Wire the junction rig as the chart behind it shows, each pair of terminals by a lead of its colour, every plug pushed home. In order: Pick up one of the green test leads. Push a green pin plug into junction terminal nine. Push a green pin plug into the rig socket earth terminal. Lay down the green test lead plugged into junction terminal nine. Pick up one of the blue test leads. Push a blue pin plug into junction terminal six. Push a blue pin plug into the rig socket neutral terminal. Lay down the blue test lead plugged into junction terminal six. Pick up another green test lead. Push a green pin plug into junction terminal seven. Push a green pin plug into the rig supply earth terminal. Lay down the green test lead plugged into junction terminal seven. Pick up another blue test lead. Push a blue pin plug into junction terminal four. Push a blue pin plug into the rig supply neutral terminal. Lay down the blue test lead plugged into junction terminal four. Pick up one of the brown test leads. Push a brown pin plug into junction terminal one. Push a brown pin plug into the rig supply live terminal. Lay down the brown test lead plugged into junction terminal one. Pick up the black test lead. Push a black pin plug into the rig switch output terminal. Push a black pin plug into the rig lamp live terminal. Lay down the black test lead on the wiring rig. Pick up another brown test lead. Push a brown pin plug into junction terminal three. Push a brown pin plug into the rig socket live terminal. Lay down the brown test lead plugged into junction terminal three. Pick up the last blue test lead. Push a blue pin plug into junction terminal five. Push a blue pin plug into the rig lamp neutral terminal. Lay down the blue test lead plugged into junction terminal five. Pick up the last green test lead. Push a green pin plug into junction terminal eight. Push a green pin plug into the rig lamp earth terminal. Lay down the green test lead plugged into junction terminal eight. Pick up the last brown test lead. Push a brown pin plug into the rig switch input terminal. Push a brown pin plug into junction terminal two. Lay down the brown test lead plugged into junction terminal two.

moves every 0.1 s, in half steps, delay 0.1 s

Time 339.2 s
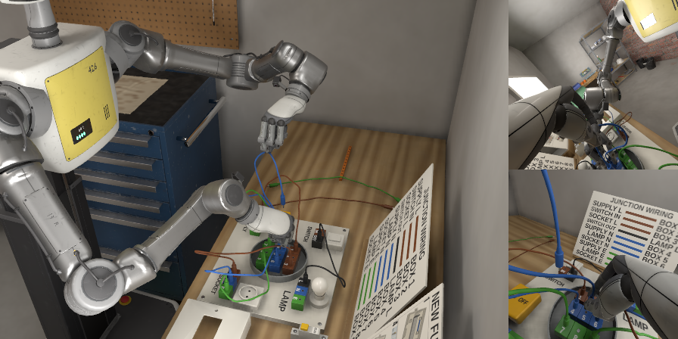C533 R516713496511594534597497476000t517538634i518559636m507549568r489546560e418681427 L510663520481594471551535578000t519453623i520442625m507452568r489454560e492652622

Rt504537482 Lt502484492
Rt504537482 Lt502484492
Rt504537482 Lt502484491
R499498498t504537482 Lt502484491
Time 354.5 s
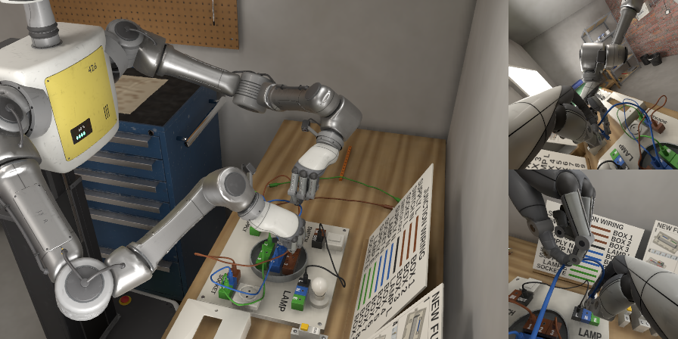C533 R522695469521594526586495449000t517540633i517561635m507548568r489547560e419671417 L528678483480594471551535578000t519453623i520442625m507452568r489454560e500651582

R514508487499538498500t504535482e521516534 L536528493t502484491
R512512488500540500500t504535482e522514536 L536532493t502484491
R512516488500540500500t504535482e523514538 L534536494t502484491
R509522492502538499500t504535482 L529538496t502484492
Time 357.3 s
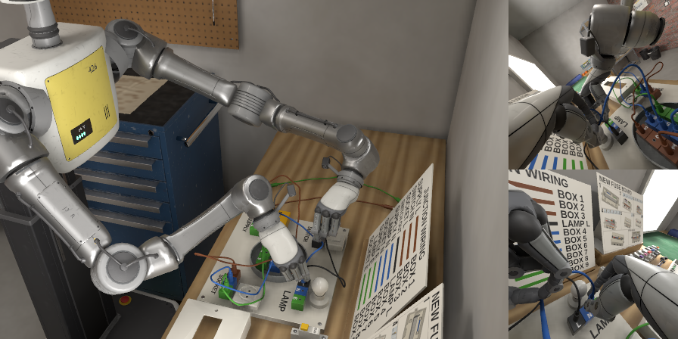C533 R527716464535593509527499404000t517539634i519561635m507548568r489547560e426684442 L540703481481594472552534579000t519453623i520442625m507452568r489454560e497652566

R497518499 Lt502484492
R497514499 Lt502484492
R498510501 Lt502484491
R498508501 Lt502484491
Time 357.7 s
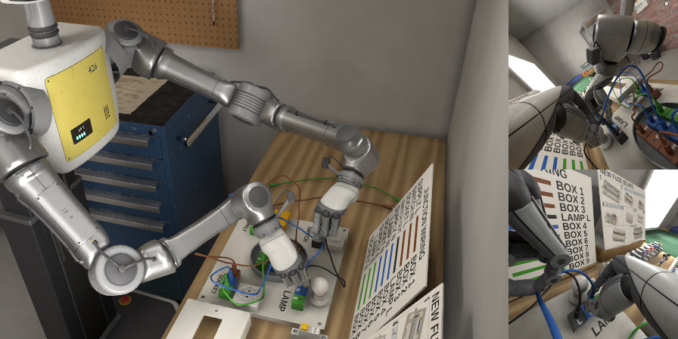C533 R527720464535593509527499404000t517539634i519561635m507548568r489547560e425685442 L540703481481594472552534579000t519453623i520442625m507452568r489454560e497652566

Lt502484491
R498502501501500502500t503521492i502480491 Lt502484492
R498502501t504524490i503476489 Lt502484492
Rt504528488i504473487 Lt502484491
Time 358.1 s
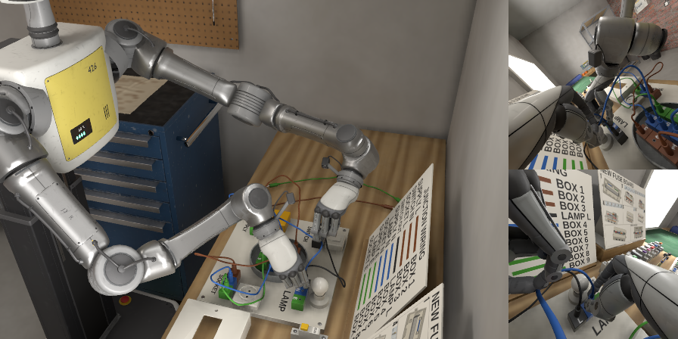C533 R527720464534593509527500404000t517539634i517560635m507548568r489547560e425685442 L539703481481594472552534579000t519453623i520442625m507452568r489454560e497652566

Rt505535483i507467482 Lt502484491
R496508502t506539479i508463477 Lt502484491
R494514502t506539479i507462477 Lt502484491
R494520502t506539480 Lt502484491
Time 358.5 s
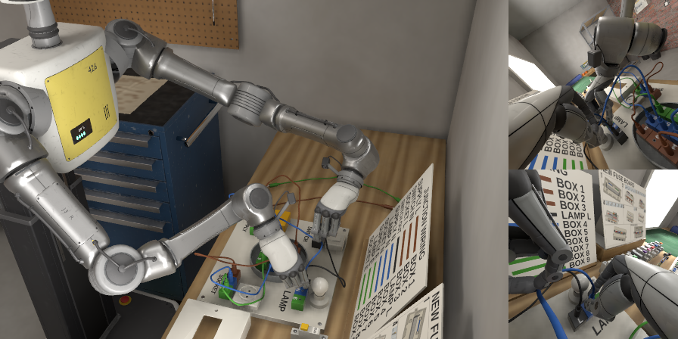C533 R527721464534593509527500404000t517540633i518560635m507548568r489547560e425685443 L540703480481594472552534579000t519453623i520442625m507452568r489454560e497652566

R495520504t506538480i508462477 Lt502484492
R495524504t506538480 Lt502484492
R495526504t506538480 Lt502484491
R495520504t506538480 Lt502484491
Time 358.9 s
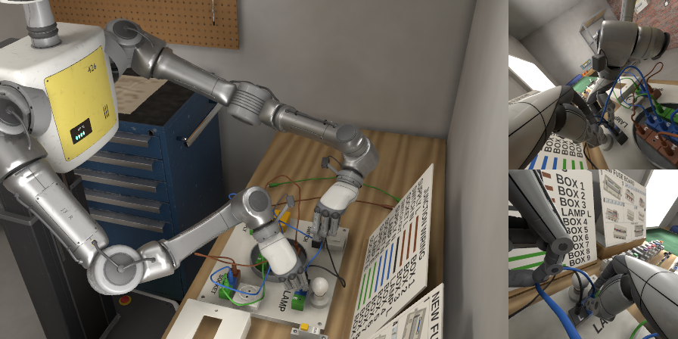C533 R527723464535593509527499404000t517540633i518561635m507548568r489547560e424686443 L539703481481594472552534579000t519453623i520442625m507452568r489454560e497652565

R494520502501500502500t505538480 Lt502484491
Rt505538480 Lt502484491
Rt505538480 L498498501t502484491
R494518502t504535482i507464479 Lt502484491
R496510502t503528487i505470485m500501499r500500499 Lt502484492
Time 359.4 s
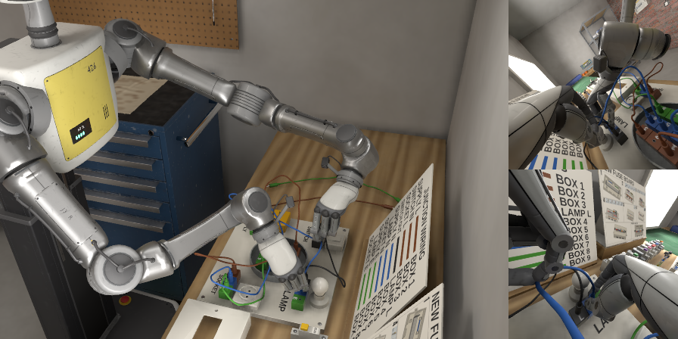C533 R527723464536593509527499404000t517541633i518561635m507548568r489547560e424686443 L539703481481594472552534579000t519453623i520442625m507452568r489454560e497652565

R496504502t502520492i504478490e506494498 Lt502484492
R497500499t501514495i502484494 Lt502484491
R497498499t501511497i502488496 Lt502484491
R497494499t501509498i502491497 Lt502484491
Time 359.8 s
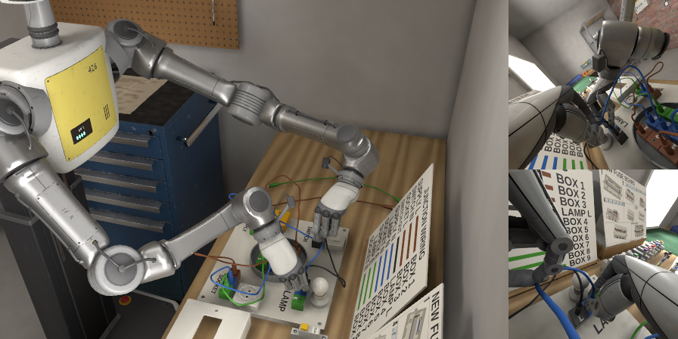C533 R527723464535593509527499404000t517539634i517561635m507549567r489547559e425685442 L540703480481594472552534579000t519453623i520442625m507452568r489454560e497652566

Rt500507498i501493498m500499501 Lt502484491
R498494501t500505499i500495499r500500501 Lt502484491
Rt500504499i500497499m500499503r500499503 Lt502484491
Rt500504499m500499504r501499504 Lt502484492
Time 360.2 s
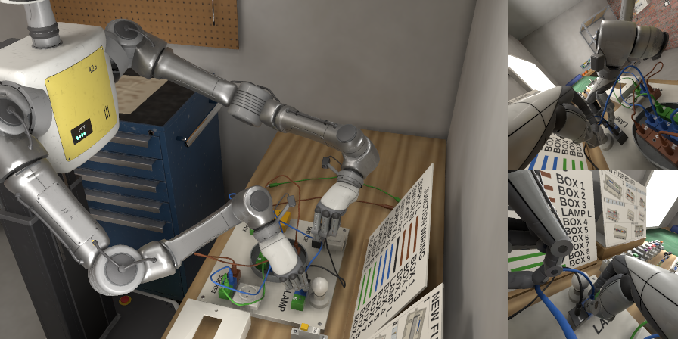C533 R527722464534593509527500404001t516538634i517562636m507548568r489546561e425685442 L540703481481594472552534579000t519453623i520442625m507452568r489454560e497652566

Rm499499504r501499504 Lt502484492
Rt500503499m500500502r500499502 Lt502484491
Rt500501500i500499500m500500499r499500499 Lt502484491
R496492500t500499500i500501500m500500498r499501497 Lt502484491
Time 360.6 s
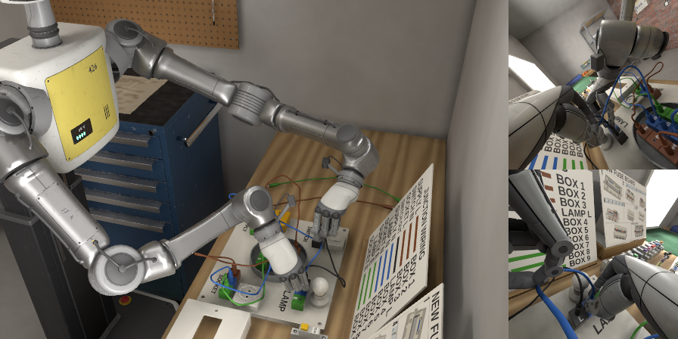C533 R527722464534593509527500404001t516537634i517562636m507548571r489545564e425685443 L540703481481594472552534579000t519453623i520442625m507452568r489454560e497652566

R488484498m500500498r500501498 Lt502484491
R482472494500498500500t500499500i500501500 Lt502484491
R476454489500488500500t500499500i500501500 Lt502484491
R472438481500478500500t499497500i499504500m500500502r500499502e483484444 Lt502484492
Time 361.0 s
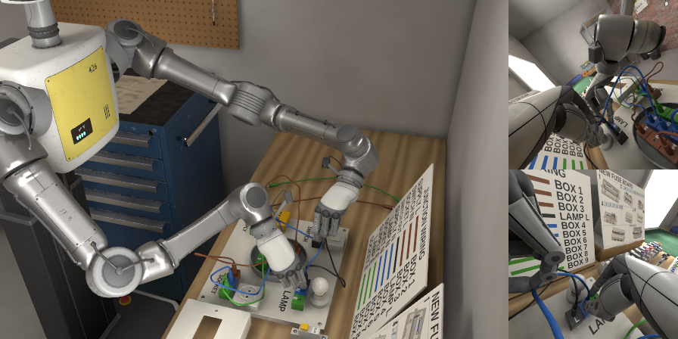C533 R524716463534593510530499405003t516536634i517564636m507548570r489546562e423685439 L540703481481594472552534579000t519453623i520442625m507452568r489454560e497652566

R475434478500470500500t499494500i499507500r500498505 Lt502484492
R482436479500464500500t499494500i499507500m500499508r500499506 L493496499500498500500t502484491
R486440478500464500500r500499506 L479496492500494500500t502484491
R487440471500464500500m499501504r500499504 L460496482500486500500t502484491e492532538
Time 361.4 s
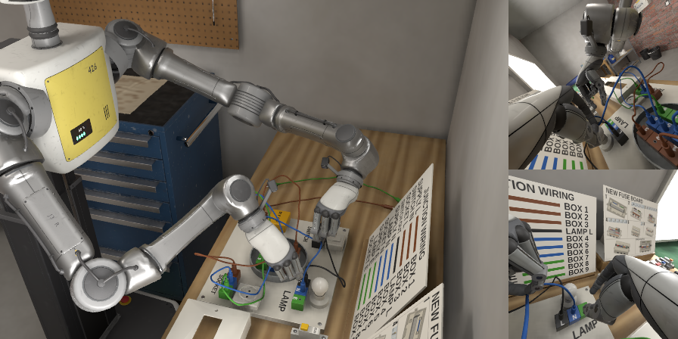C533 R520704458531593518552499414012t515530634i516571636m507546577r489544568e418680426 L538702480482594472550534580000t519453623i520442625m507452568r489454560e497654568

R489442463500464500500m499500502r500499503 L434494467500478500500t502484491e485548556
R489442459503464501500m500500502 L414490456500472500500t502484492
R490444450503464501500m500500502 L403492450498470501500t502484492
R493444442502464499500m500500502e471444432 L405496449497470499500t502484492
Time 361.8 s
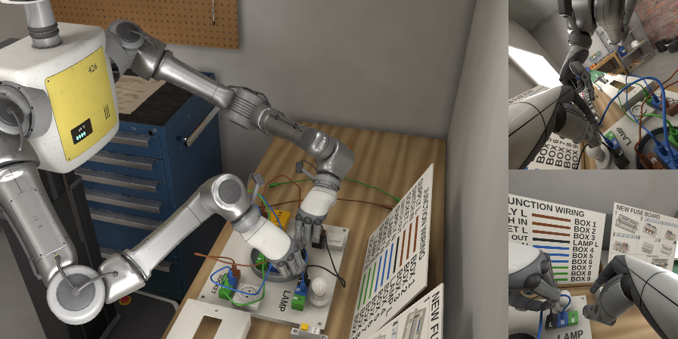C533 R518692450525593526572500431013t515530634i516572636m507547579r489543571e413671412 L523701471487594470535533588000t519453623i520442625m507452568r489454560e493665580

R496446439500464500500e472438434 L411518453497470499500t502484491
R498448438500466500500m500500501e475438441 L418540456498474501500t502484491
R497452442500468500500 L436564466496480502500t502484491
R497458451502472499500 L453574477498484501500t502484492
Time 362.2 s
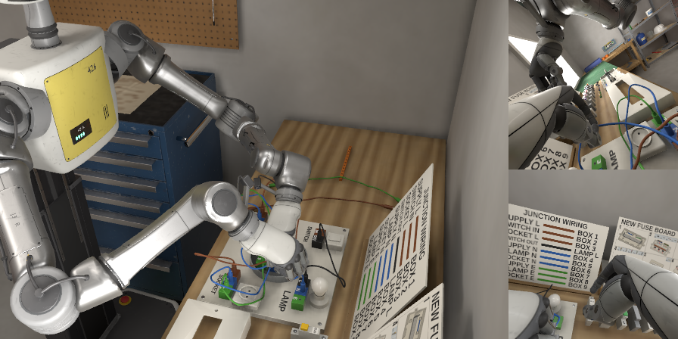C533 R517682438518594531587500451013t515529634i516572636m507547580r489543571e407659400 L507709462493594467519534592000t519453623i520442625m507452568r489454560e485676582

R497470467500480500500 L470564487498490501500t502484492
R498480481500490500500 L482540493499494498500t502484491
R499490494500496500500 L491518499t502484491
R498494501 Lt502484491
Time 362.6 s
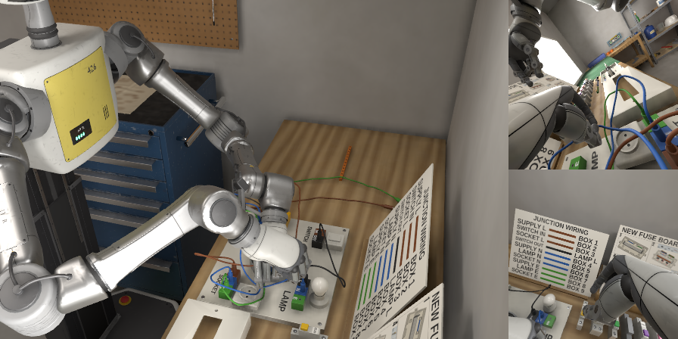C533 R517678433514593533591500460013t515530634i516572636m507547580r489543571e405654396 L503719459495594467514534593000t519453623i520442625m507452568r489454560e479682581

Lt502484492
Lt502484492
Lt502484492
R499498503 Lt502484491
L499500503t502484491
R500500504 L502500504t502484491
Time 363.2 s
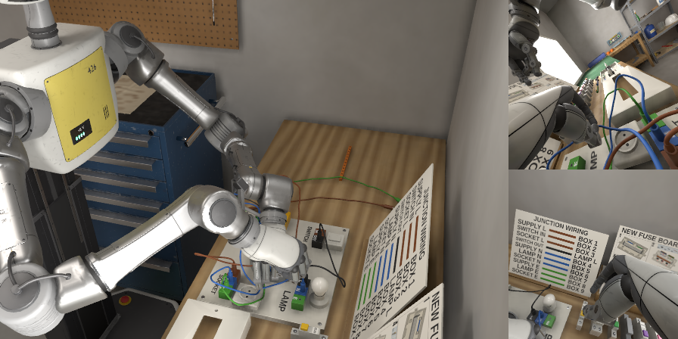C533 R517678432514593533591500460013t515529634i516572636m507547580r489543571e405654396 L503719459495594467514534593000t519453623i520442625m507452568r489454560e479682581

Lt502484492
Lt502484492
Lt502484491
Lt502484491
Lt501487495i501513494m500500501r500500501
Lt497506505i498495504m500501505r500502505
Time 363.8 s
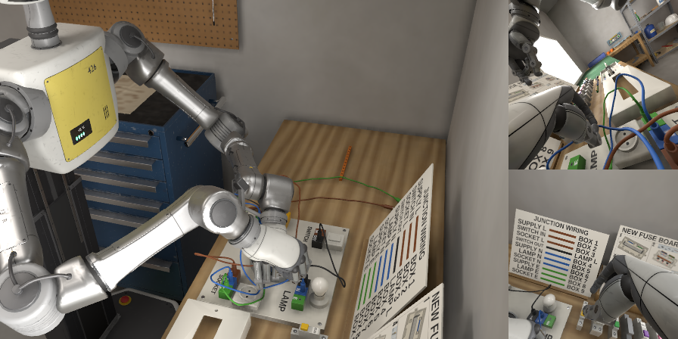C533 R517678433514593533591500460013t515530634i516572636m507547580r489543571e405654396 L503719460495594467514534593000t519454624i519443625m507452568r489454560e479682581

Lt494529510i498475509m500502507r500503507
L499496503t493535510i497467509m500501508r500501506
Lt494531504i498471505r500501506
Lt497518500m500500506r500500505
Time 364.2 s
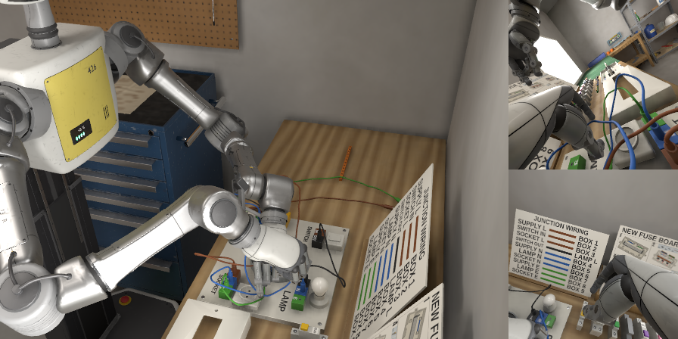C533 R517678433514593533591500459013t515529634i516572636m507547580r489543571e405654396 L503719460495594467514534593038t513486634i516411635m507453576r489456568e479682581

Lt499506499
Lr500500501
hold
L499496503
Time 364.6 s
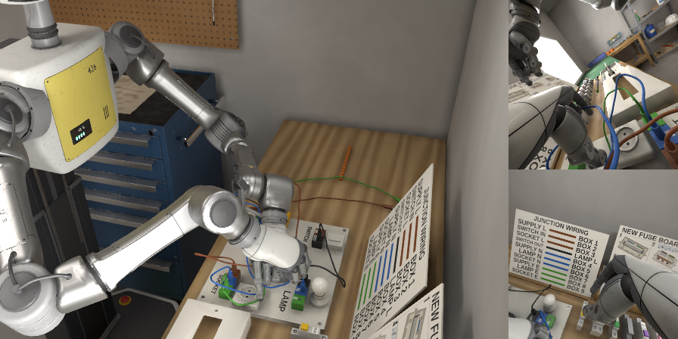C533 R517678433514593533591500459013t515529634i516572636m507547580r489543571e405654396 L503719460495594467514534593047t512492633i516406635m507453580r489456571e479682581

L499494503
L501490502
L502486504
L502482506
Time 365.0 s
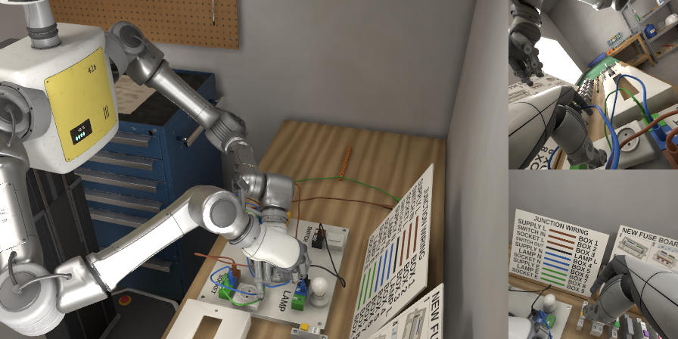C533 R517678433514593533591500459013t515529634i516572636m507547580r489543571e405654396 L504717460495594467514534593047t512492633i516406635m507453581r489457571e479682581

L504478505
L507472506
L509468507
L509466507
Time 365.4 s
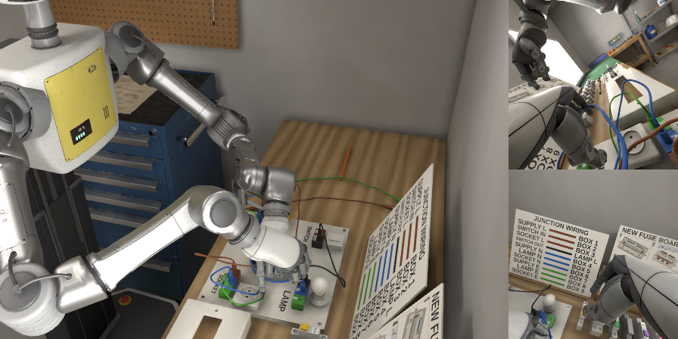C533 R517678433514593533591500460013t515529634i516572636m507547580r489543571e405654396 L505712460495594466514534593047t512492633i516406635m507453581r489457571e481680582

L509466507
L509464507
L509462507
L509460507
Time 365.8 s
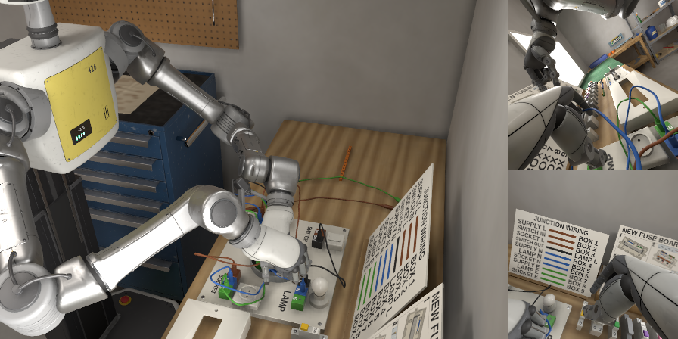C533 R517678433514593533591500460013t515529634i516572636m507547580r489543571e405654396 L508705461495594466514534593047t512492633i516406635m507453581r489457571e484677582

L507462506
L502466506
L499472503
L499478503
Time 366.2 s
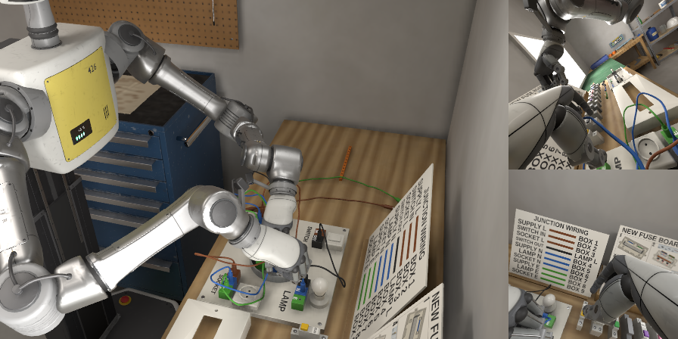C533 R517678433514593533591500460013t515529634i516572636m507547580r489543571e405654396 L509698462495594467514534593047t512492633i516406635m507453581r489457571e487674583

L498486501
hold
hold
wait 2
L504482520t500499499i500501499
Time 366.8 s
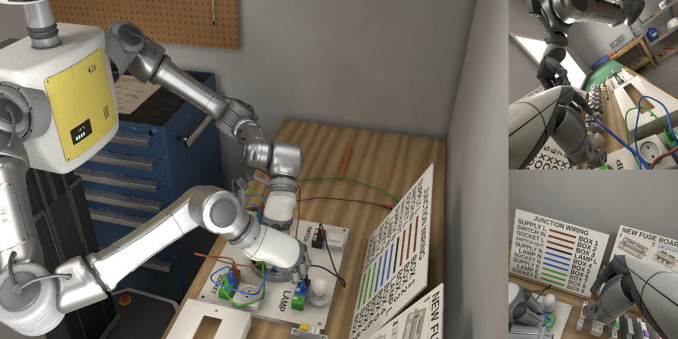C533 R517678433514593533591500459013t515530634i516572636m507547580r489543571e405654396 L509697462495594467514534593047t512492633i516406635m507453581r489457571e487673583

L510466539502498499500t501496496i500505496
L521456565508498499500t502493493i500508493
L527454584512498497500t502491490i500509490
L533462597511498495500t502491493i501509493
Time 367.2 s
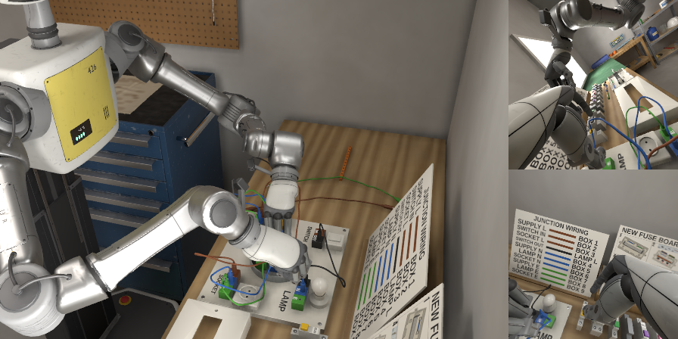C533 R517678433514593533591500460013t515529634i516572636m507547580r489543571e405654396 L512690471496595470513530594036t513486628i516413629m507453581r489457571e490668592

L533474603511498495500t502491496i501509497
L535486607511498495500t501493499i501510500
L537494606513498495500t501495500i501511500
L537502606511498495500t501497500i501506500
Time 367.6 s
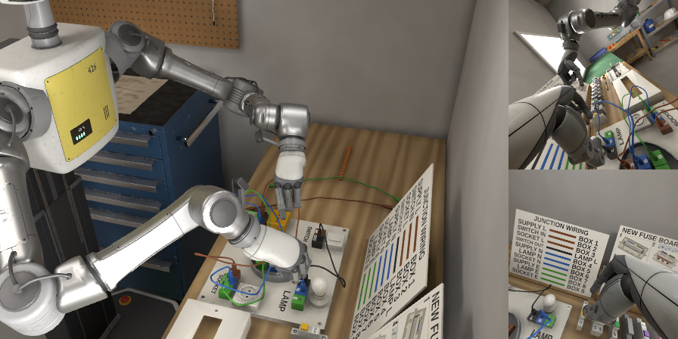C533 R517678433514593533591500460013t515529634i516572636m507547580r489543571e405654396 L519686492501597477512523597020t515476622i517426624m507453581r489457571e491662608

L537504606511498495500t501497500i501505500
L535504607509498496500t501495500
L537504606508496499500t501495500i500503500e484480564
L537504606508496499500t501495500
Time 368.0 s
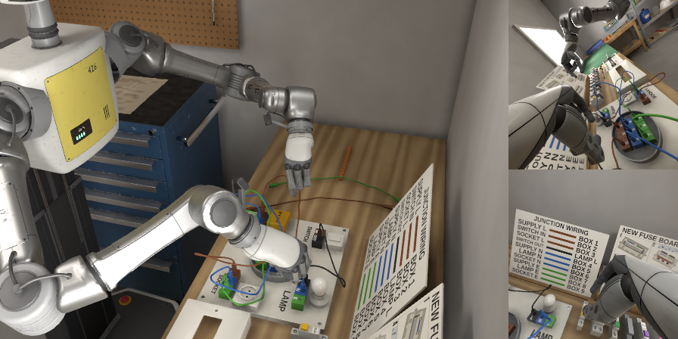C533 R517678433514593533591500460013t515529634i516572636m507547580r489543571e405654396 L527687514505598483511516598012t516471622i518432624m507453581r489457571e488658624

L536504604508498499500t500499499i500502499
L536504604506498499500t500496499i501505498m500500499r500500499
L536502604505498502500t500499500i500500499m499500500r500500501
L536502604505496502500t500498500i500502500r499500500
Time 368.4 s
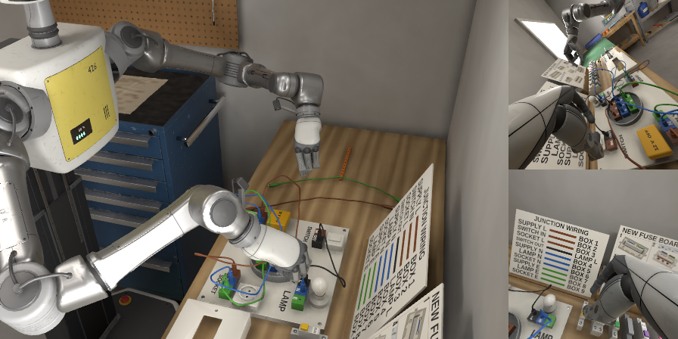C533 R517678433514593533591500460013t515529634i516572636m507547580r489543571e405654396 L535688536505599488509512599006t517467622i519435623m507454580r489457571e484652637

L536504604505496502500i499498501r500500501
L536510604505496502500
L537514602506498504500
L535526598508498503500i500499500
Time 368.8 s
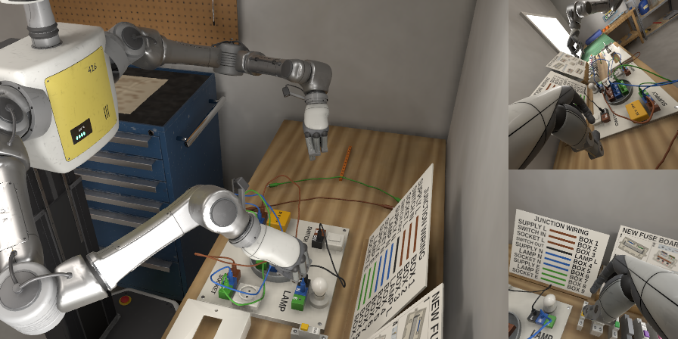C533 R517678433514593533591500460013t515529634i516572636m507547580r489543571e405654396 L543690558504599491506509599006t517466622i518434624m506453580r489457572e480648645

L534538596508496503500
L529554588506496504500
L526566580505496502500
L523578570507496501500
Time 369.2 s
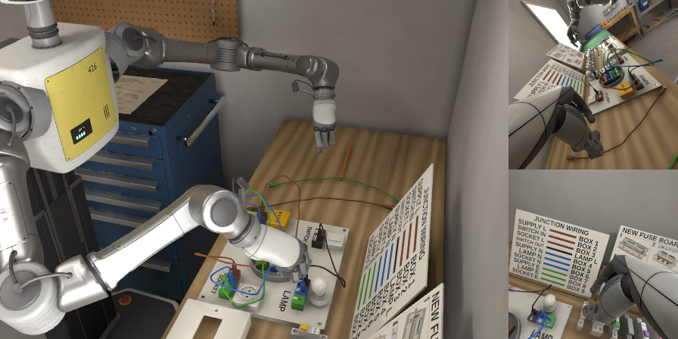C533 R517678433514593533591500459013t515529634i516572636m507547580r489543571e405654396 L550699578501600494504506600007t517466622i519433624m506453580r489457572e477649647

L520586561507496501500
L518588553507496501500
L515584546
L510562533504498498500
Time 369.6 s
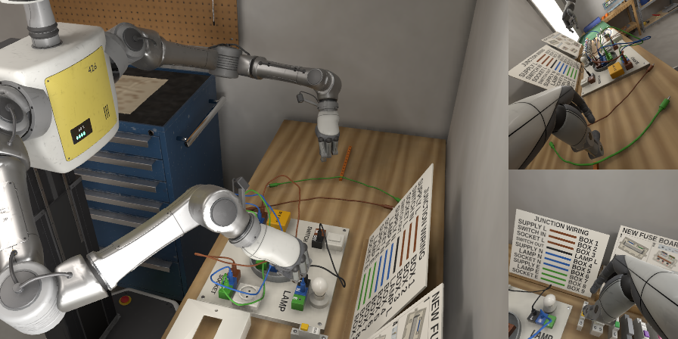C533 R517678433514593533591500459013t515529634i516572636m507547580r489543571e405654396 L555717591499600498501502600007t517466622i519433624m506453580r489457572e477655643

L505538522504498498500
L502516510
hold
hold
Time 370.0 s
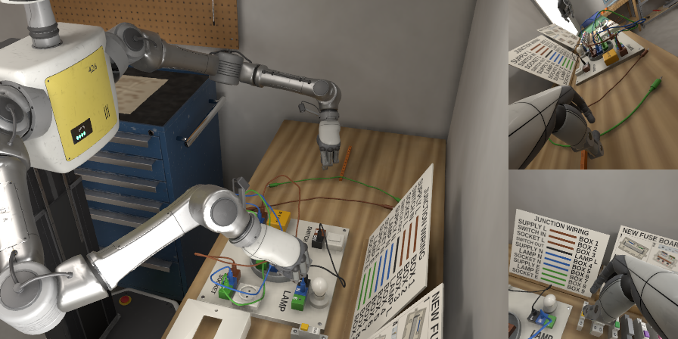C533 R517678433514593533591500459013t515529634i516572636m507547580r489543571e405654396 L556725595500600500500500600007t517466622i519433624m506453580r489457572e478657642

L497496499
hold
hold
L497496497
hold
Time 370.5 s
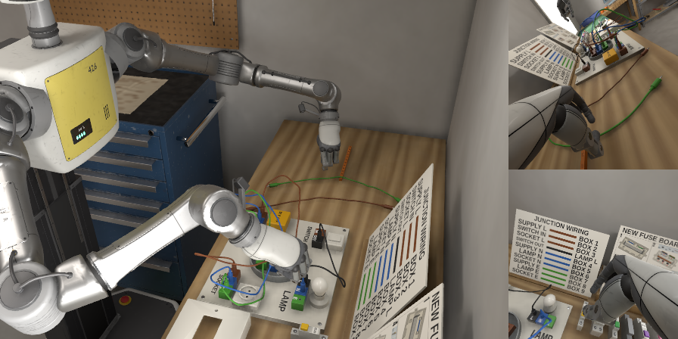C533 R517678433514593533591500459013t515529634i516572636m507547580r489543571e405654396 L556725595500600500500500600007t517466622i519433624m506453580r489457572e478657642

hold
hold
L491516495
L485534491
L483550492
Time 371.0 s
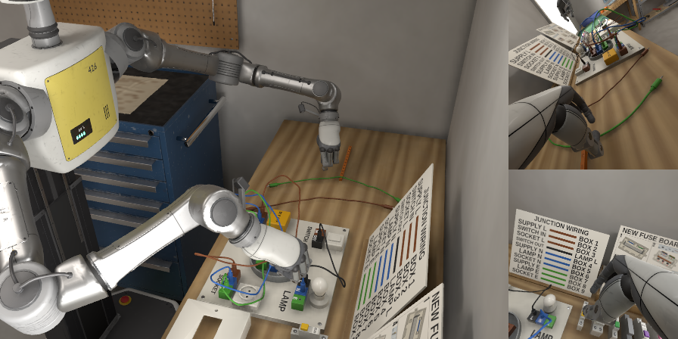C533 R517678433514593533591500459013t515529634i516572636m507547580r489543571e405654396 L556727594500600500500500600007t517466622i519433624m506453580r489457572e477659641

L487552495
L491542495
L495524498
L497508499
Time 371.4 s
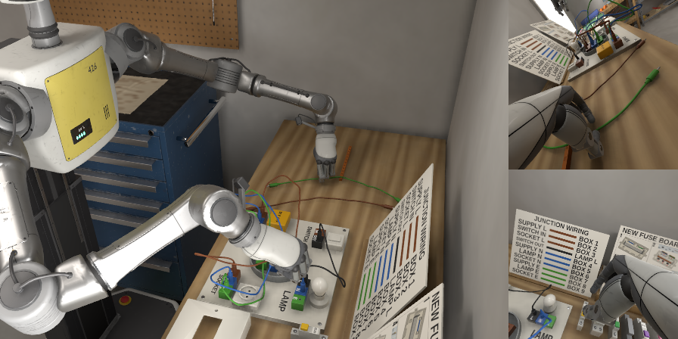C533 R517678433514593533591500459013t515529634i516572636m507547580r489543571e405654396 L554737593500600500500500600007t517466622i519433624m506453580r489457572e476663638

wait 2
R498498501
Li500500501
Lt501496501i500504501
L498502501
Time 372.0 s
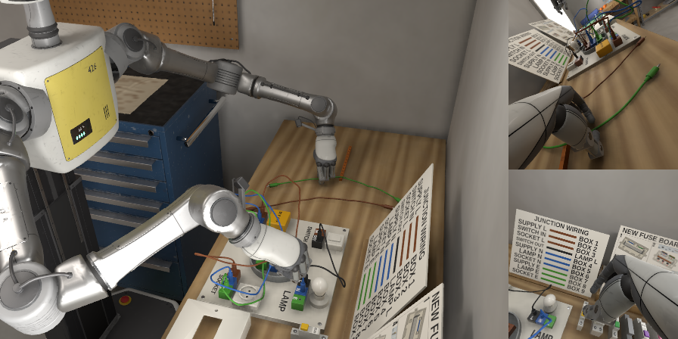C533 R517678433514593533591500459013t515529634i516572636m507547580r489543571e405654396 L554737593500600500500500600005t517465622i519434623m506453580r489457572e476663638

L496502502t501496500i500504500
Lt501494500i500504501m500499500
Li500504501
Lt501495500i501504500
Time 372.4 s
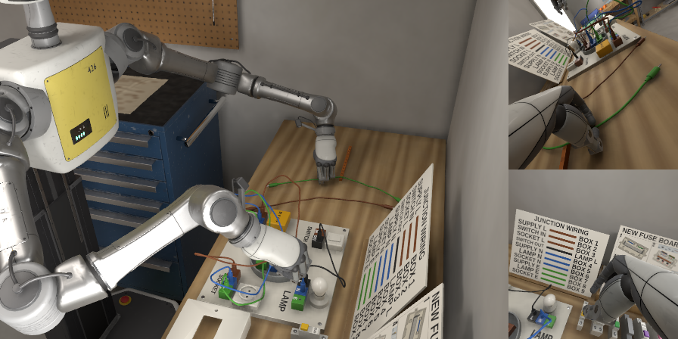C533 R517678433514593533591500459013t515529634i516572636m507547580r489543571e405654396 L554737592500600500500500600000t518458623i519438624m506453580r489457572e476663638

Lt501495500i501505500
Lt501495500i500505500
Lt501494500
L497504503t501498499i500501499
